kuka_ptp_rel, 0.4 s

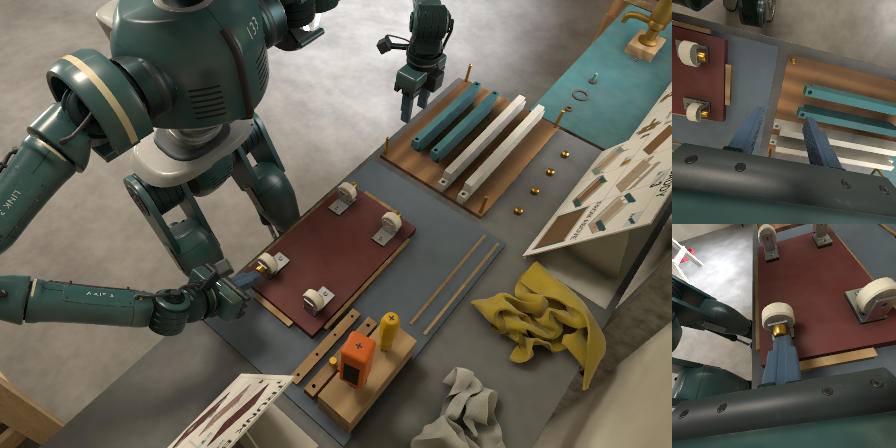R joints 46 76 -84 120 -51 36 -89, 302 -159 59, -1 84 -55, 100 1 0, 0. L joints 89 82 -83 132 93 -94 51, 321 315 196, 1 0 -100, -1 100 0, 50. Torso joints 402. Base. Camera 754 -457 963, -37 45 -81, 75 66 2

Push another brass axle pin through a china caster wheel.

R: PTP_REL {A1 6.26, A2 0.91, A3 0.58, A4 0.55, A5 -8.00, A6 5.83, A7 5.49}
R: GRIP(26.8)
L: PTP_REL {A1 -0.09, A2 -0.16, A3 -0.08, A4 0.02, A5 -0.14, A6 0.06, A7 0.17}
SET_torso({t1 1.0})
